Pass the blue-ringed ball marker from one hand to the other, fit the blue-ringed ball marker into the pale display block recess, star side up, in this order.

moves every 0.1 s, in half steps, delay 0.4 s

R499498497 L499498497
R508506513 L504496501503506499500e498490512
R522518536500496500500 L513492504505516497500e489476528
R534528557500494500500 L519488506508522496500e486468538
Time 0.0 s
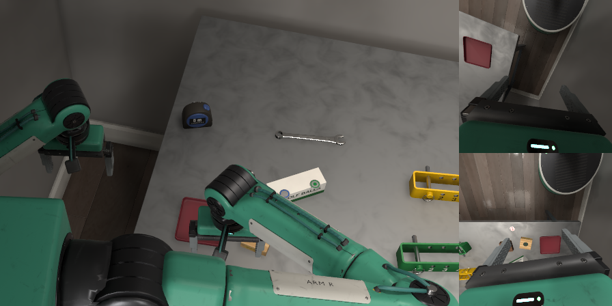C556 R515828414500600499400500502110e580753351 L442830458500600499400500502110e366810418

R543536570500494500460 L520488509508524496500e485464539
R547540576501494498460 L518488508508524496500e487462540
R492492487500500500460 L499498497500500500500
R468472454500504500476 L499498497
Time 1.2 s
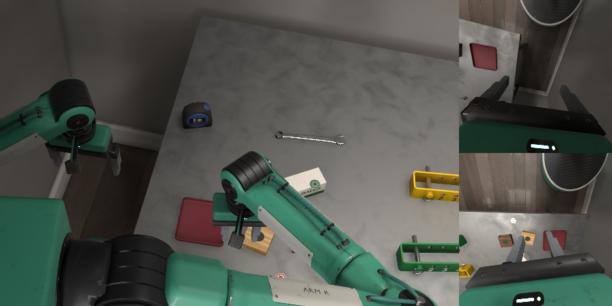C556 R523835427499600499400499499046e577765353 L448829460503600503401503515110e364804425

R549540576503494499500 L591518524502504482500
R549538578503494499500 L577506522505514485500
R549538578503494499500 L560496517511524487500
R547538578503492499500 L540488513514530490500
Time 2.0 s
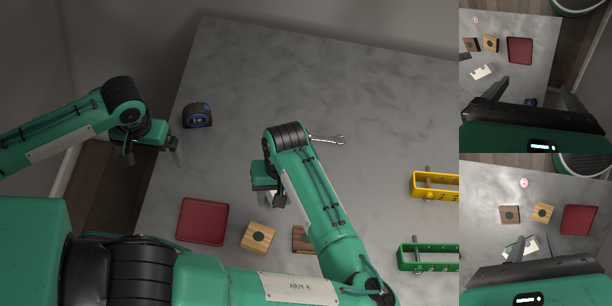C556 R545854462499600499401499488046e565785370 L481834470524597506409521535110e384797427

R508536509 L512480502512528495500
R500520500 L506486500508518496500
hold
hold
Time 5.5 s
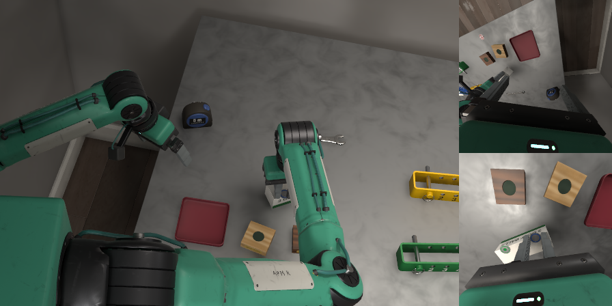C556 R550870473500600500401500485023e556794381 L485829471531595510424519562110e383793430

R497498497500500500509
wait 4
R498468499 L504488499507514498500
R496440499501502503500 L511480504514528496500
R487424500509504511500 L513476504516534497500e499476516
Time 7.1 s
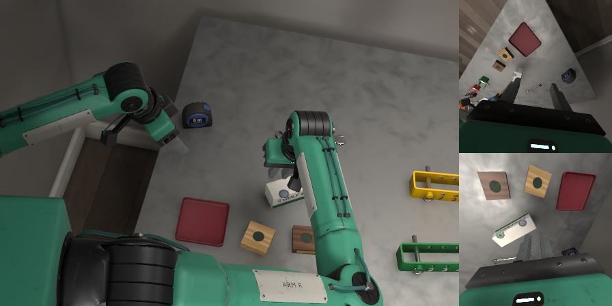C556 R541848474474595519403475492016e563789371 L491821474541590512460506591043e382787435

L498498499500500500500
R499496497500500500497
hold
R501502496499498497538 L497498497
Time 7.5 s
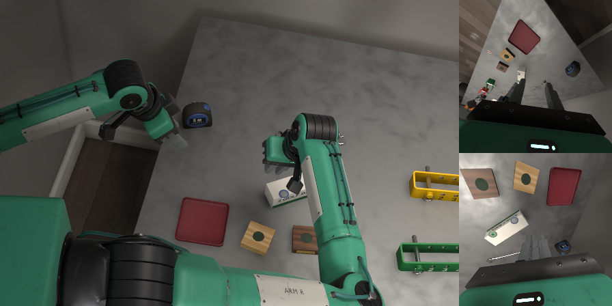C556 R540847474472594520404473492010e563789369 L492821474542590512462505592043e382787435

R510518495492496487500
R519532493486494477500
R523538495483492474500
R525542493483492474500
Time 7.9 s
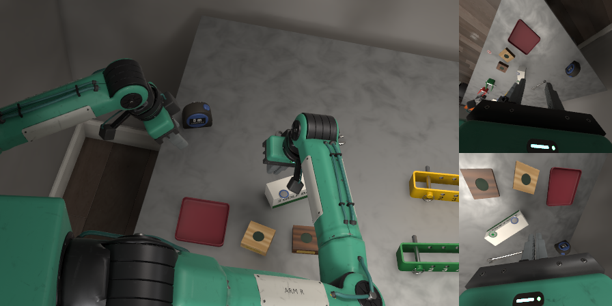C556 R541848474473595519404475492026e563789370 L492821474542590512462505593043e382787435

R523544493483492474500
R521544492486494477500
R512538495492496487500
R503532497
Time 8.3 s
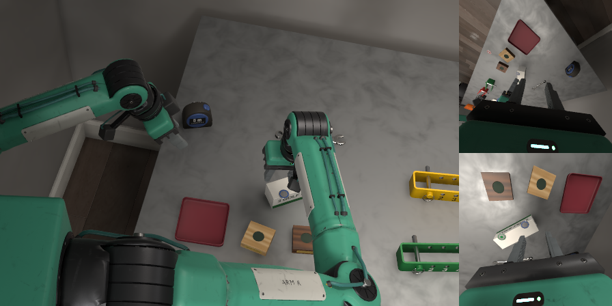C556 R547857473491599506401492488042e561790376 L492821474542590512462505592043e382787435

R499516497
R497504497501500498500
R499496497
hold
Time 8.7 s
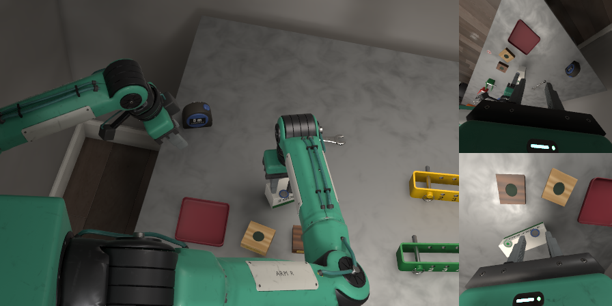C556 R549866472499600500401499486042e557792381 L492821474542590512462505593043e382787435

hold
R499500497500500500497
R498508499500500500496
R500518500
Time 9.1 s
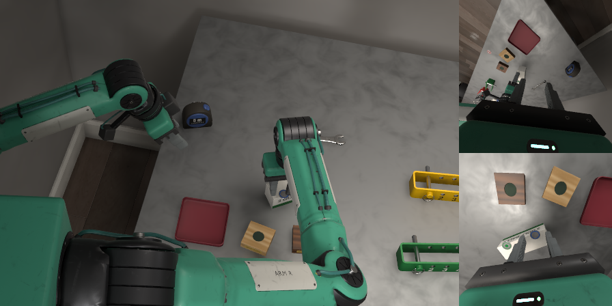C556 R549866472500600500401500486042e557792380 L492821474542590512462505593043e382787435

R500518500500500500497
R498514499
R497506497500500500497
R497502497
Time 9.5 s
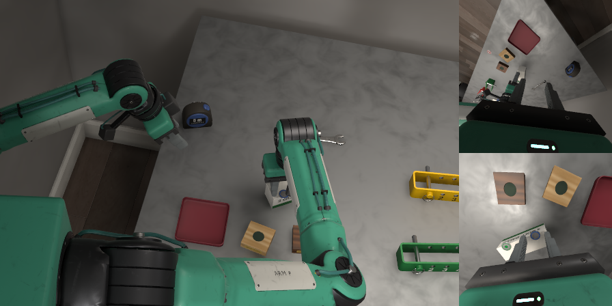C556 R549869473500600500401500486035e556793381 L492821474542590512462505593043e382787435

hold
hold
hold
hold
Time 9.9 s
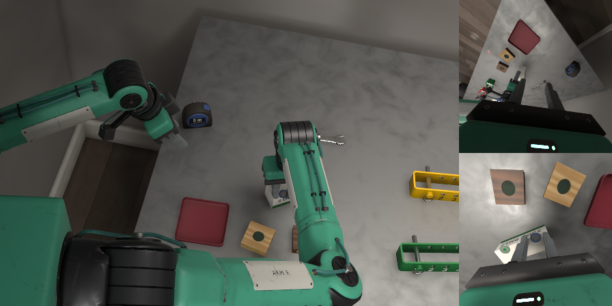C556 R549870473500600500401500486032e555794381 L492821474542590512462505593043e382787435

hold
R499500497
R499498497500500500497
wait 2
R497498497500500500497
hold
R497498497500500500497
hold
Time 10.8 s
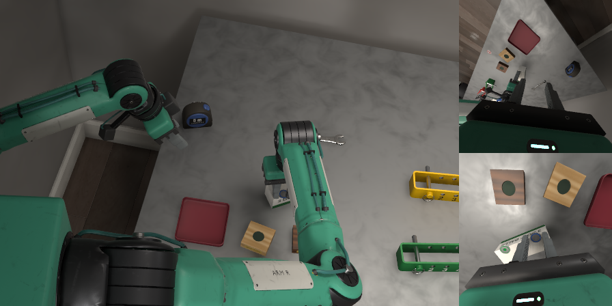C556 R549870473500600500401500486026e556794381 L492821474542590512462505593043e382787435

R498498499500500500497
hold
hold
R499498497500500500496
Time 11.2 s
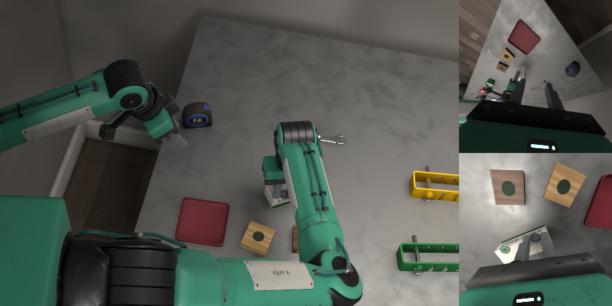C556 R549870473500600500401500486023e556794381 L492821474542590512462505593043e382787435

R499498497500500500509
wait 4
R498490499
R498480499
R498474499
R497474497
R497482497
R499492497
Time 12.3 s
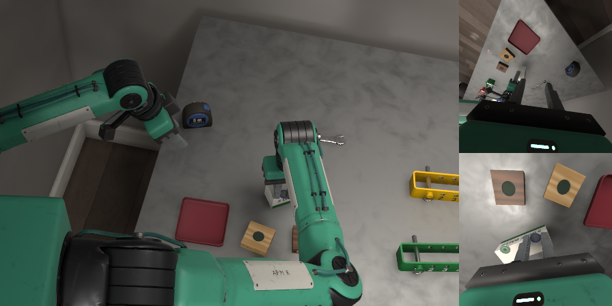C556 R549869473500600500401500486024e556793381 L492821474542590512462505593043e382787435

hold
hold
hold
R494470498503500503500 L503490499504510499500
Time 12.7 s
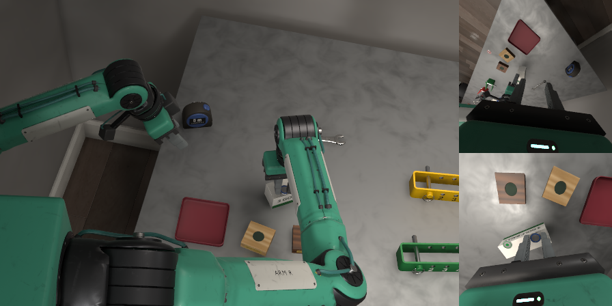C556 R549865473500600499401500486024e557792381 L492821474542590512462505593043e382787435

R490444499506502508500 L508484500509520497500
R481440500512506516500 L510482501511524497500
R472450502516508524500 L508484500511524497500
R468456502518508529500 L508484500509524497500
R468458502520510529500 L508484502509524497500
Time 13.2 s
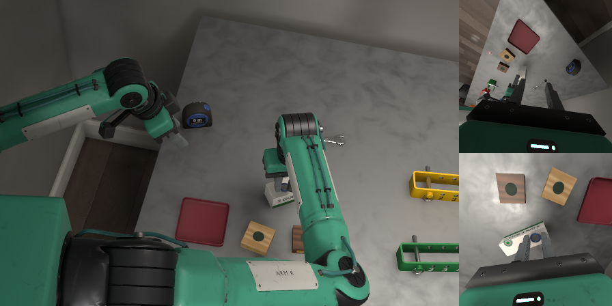C556 R548859473497600502401497487024e559790379 L493819474544589512469503595043e382786436

R468460502520510529500 L510482503511524497500
R468462502518508529500 L508482500511524497500
R470462503519508527500 L508484500509524497500
R468460502519510527500 L508484500509524497500
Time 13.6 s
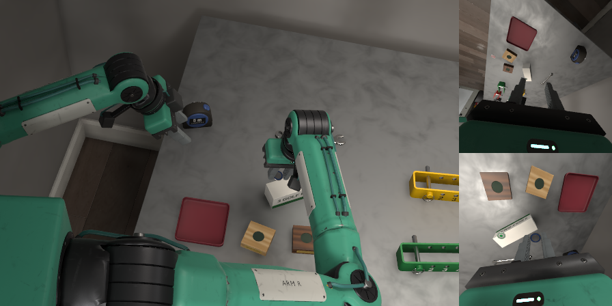C556 R541849474476595517403477492024e562789372 L496816475548587510490495599043e382783437

R468460501518510529500 L508482500512524495500
R470460501520508529500 L508482500512524495500
R470460501520508529500 L508484502511524497500
R470460501518510529500 L508484500509524497500
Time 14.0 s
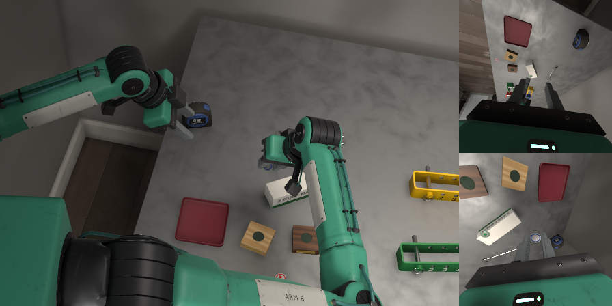C556 R536841475460587530409460494024e563790364 L498813476551586507506488599043e383781438

R470460501518510529500 L508484500509524497500
R470460501519510527500 L508482500511524497500
R472458502519510527500 L508482500511524497500
R472458502520508529500e471532480 L508482500509524497500
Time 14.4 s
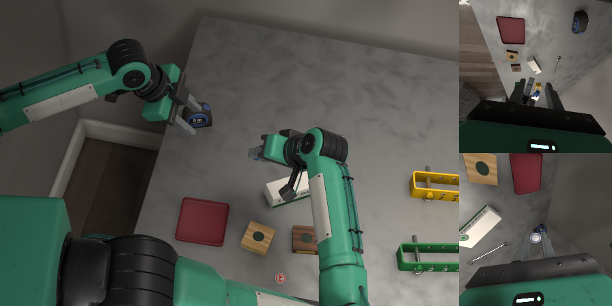C556 R529832475444568547421440493024e561794357 L500809477555583504526479594043e384778439

R472458502520508529500 L508482500509524497500
R473458500519510527500 L508484500511524497500
R473458500519510527500 L508484500511524497500
R473458500518508529500 L508484500509524497500
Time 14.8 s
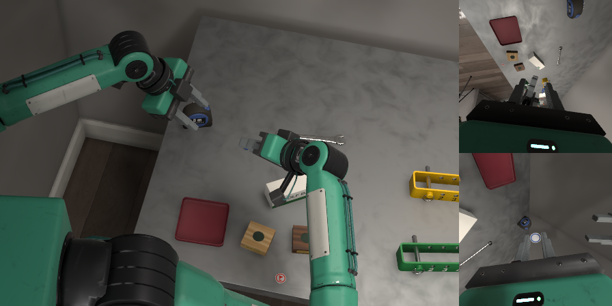C556 R523823476435547559435425488024e555801351 L503806477557582500542471586043e386775440

R473458500518508529500 L508484500509524497500
R475458499521510527500 L508484500511524497500
R476460497519510527500 L506482500511522497500
R478462497517508524500 L507484498509522497500
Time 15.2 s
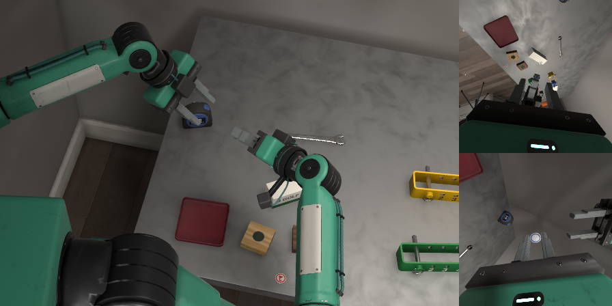C556 R517814477431524569451415481024e546809346 L505803478558581495557464574043e389772441

R488476498510504516500 L503490499505514497500
L498494499503504499500
R498498499 L498498499
hold
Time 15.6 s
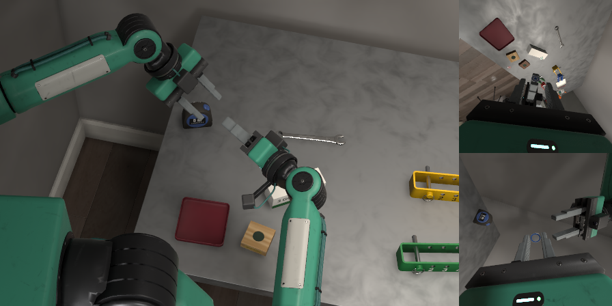C556 R513806476434502575466410472024e534818344 L507800478559580491567457561043e392769441

hold
hold
hold
hold
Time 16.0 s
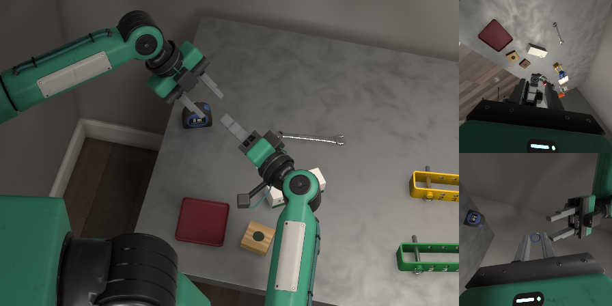C556 R513806477434501575467410472024e533819344 L507800479559580491567457560043e392769441

R496498499
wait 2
R497498497
hold
L499500497
L508510494
L517522493500500500490
L521528492
L523530493
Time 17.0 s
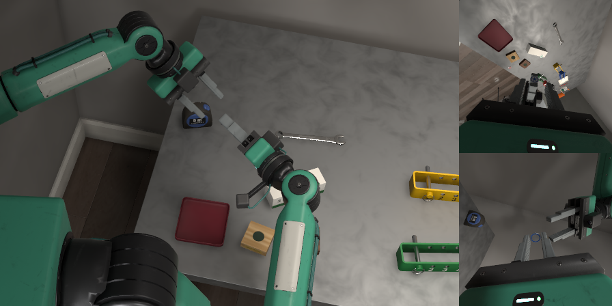C556 R512806477434501575467410472024e533819344 L507800479559580491567457560043e392769441

L519526493
L513518493
L503508497
L499500497
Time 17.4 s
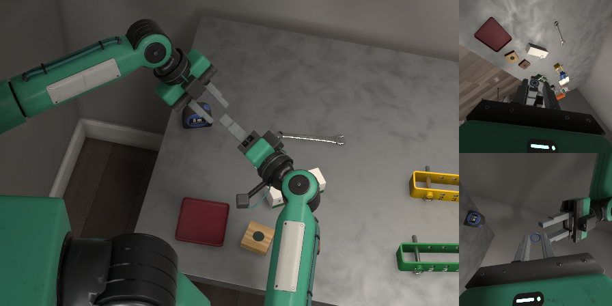C556 R513806477434501575467410472024e533819344 L512807478559580491567457560033e398770438

hold
hold
hold
hold
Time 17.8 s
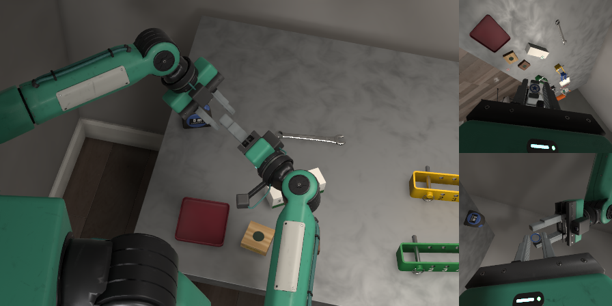C556 R512806477434501575467410472024e533819344 L514809477559580491567457560033e400770437

hold
L497498497500500500497
L497498497500500500496
hold
L497496497500500500497
hold
L497496497500500500497
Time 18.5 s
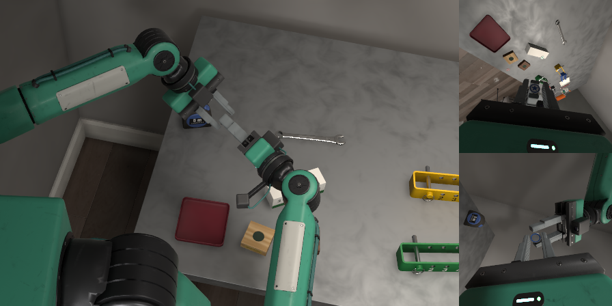C556 R512806477434501575467410472024e533819344 L514809477559580491567457560029e400770437

hold
hold
hold
hold
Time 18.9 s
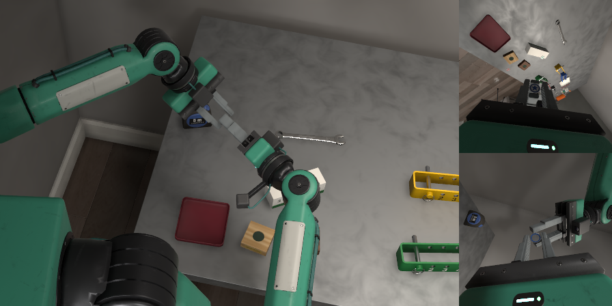C556 R512806477434501575467410472024e533819344 L514809477559580491567457560024e400770437

R499496497500500500517
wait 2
R497498497
R504498489
R516498476
R529496461
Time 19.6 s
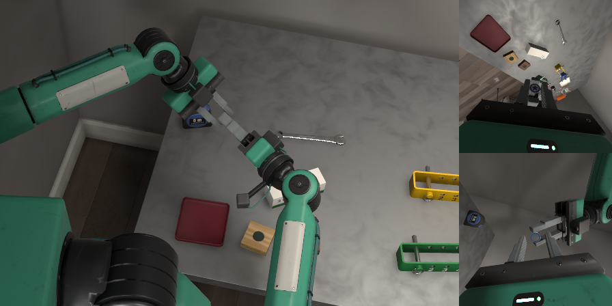C556 R513806477433501575468410472041e533819344 L514809477559580491567457560024e400770437

R536496451 L499498497
R534492458501500498500 L502498494507506498500
R524488476 L506498487520514498500
R521484488499500497500 L507498483528520496500
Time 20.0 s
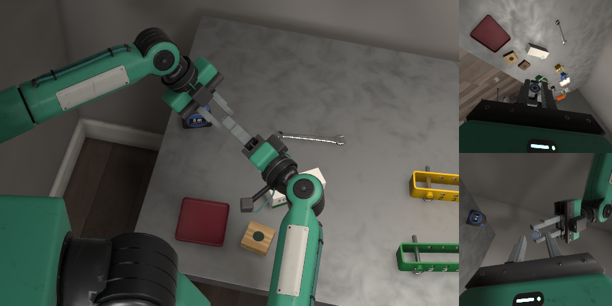C556 R516806472434501575468409473041e533818340 L514809477559580491567457560024e400770437

R520482490499498497500 L510496482530522497500e493500502
R523478486497498495500 L510496480530522497500e494496505
R526476485497498495500 L510496480530522497500
R528474484497498495500 L510496482530522497500
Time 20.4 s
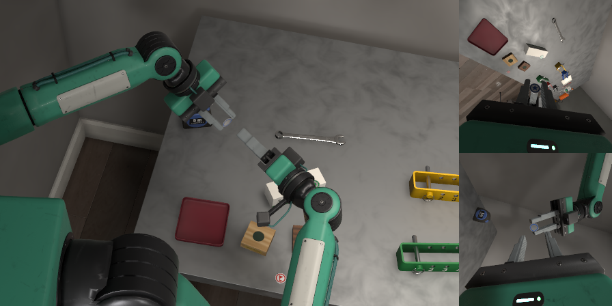C556 R524804466434503575466410473041e535816335 L516809475560580497572448545024e399771437

R530474484497498495500 L510496480530522497500
R530472484497500495500 L512496481530522497500
R531472482497498495500e531474495 L512496481528522496500
R531472482497498495500 L510496480528522496500
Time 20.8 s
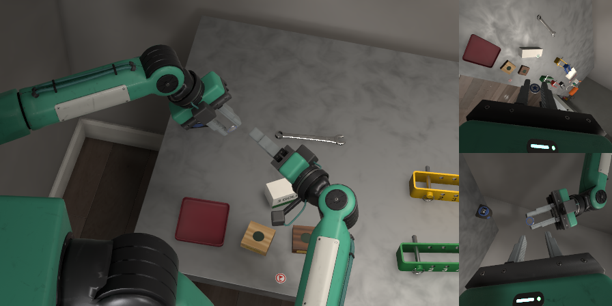C556 R529800463433506574464410474041e541812334 L519809472561579504577440522024e397771438

R533472483497498495500 L510496480531522495500
R531472482497498495500 L510496480530522497500
R530472484497498495500 L510496480530522497500
R530472484497498495500 L512494481530522497500
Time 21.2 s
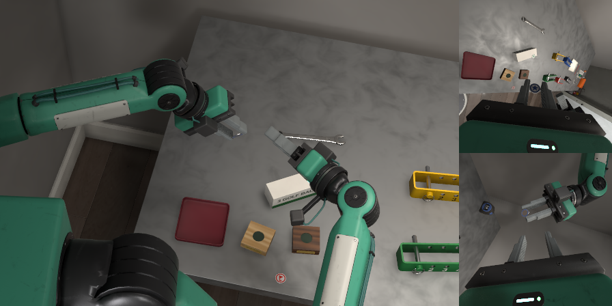C556 R538794460432511573460412476041e547806332 L522809468565575511576436492024e396772438

R531472482497498495500 L512496481530522497500
R531472482495498494500 L513494479528522496500
R531472482495500494500 L510496480528522496500
R531472482497500495500 L510494480531522495500
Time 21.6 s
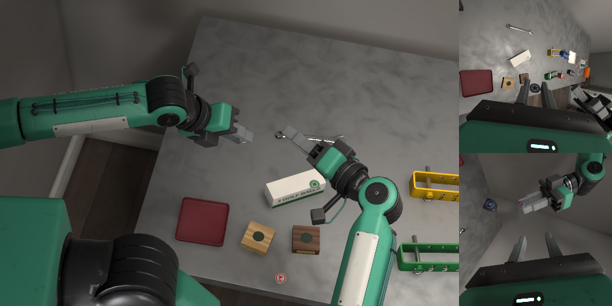C556 R544789457432515571457412477041e552802331 L525808464568571517572438468024e395772438

R530472484497498495500 L511496478530522497500
R528472484497498495500 L513496479530522497500
R528476484497498495500e521474500 L513494479530522497500
R526478485 L511494478528522496500
